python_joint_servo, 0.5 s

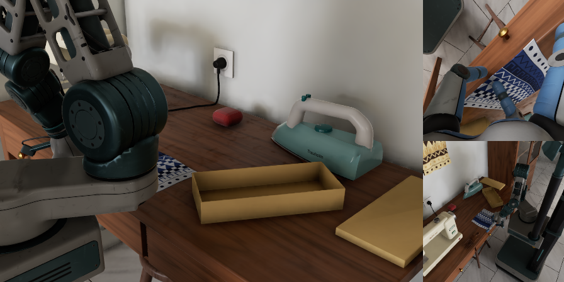R joints 32 -135 18 143 28 23 93, 296 152 12, 44 0 -90, 90 0 44, 19, tips 0 -29 161, 124 0 138, 0 10 156, -124 0 138. Torso joints 507. Camera -127 -642 488, 62 67 -40, 73 -68 -1
arm.servo_j([0.563, -2.361, 0.308, 2.502, 0.486, 0.395, 1.622])
arm.gripper.move(0.019)
arm.move_thumb(0.000, -0.029, 0.161)
arm.move_index(0.124, 0.000, 0.138)
arm.move_middle(0.000, 0.010, 0.156)
arm.move_ring(-0.124, 0.000, 0.138)
torso.move(0.507)

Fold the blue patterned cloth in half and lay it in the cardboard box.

arm.servo_j([0.564, -2.356, 0.310, 2.502, 0.480, 0.390, 1.619])
arm.gripper.move(0.000)
arm.move_thumb(0.000, -0.002, 0.153)
arm.move_middle(0.000, 0.004, 0.154)
